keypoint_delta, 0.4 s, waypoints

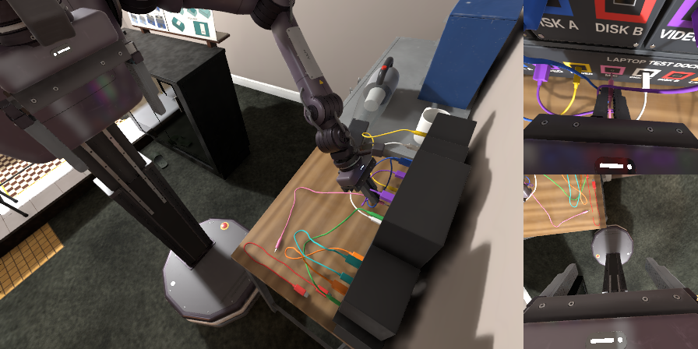R -215 181 243, 0 100 0, -62 0 -78, 110. L 216 604 373, 51 76 -39, -61 0 -80, 8. Base. Camera 676, -12 77 63, 99 16 0

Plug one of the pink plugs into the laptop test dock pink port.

R500500500 L503501499504500506495500494 B500500500
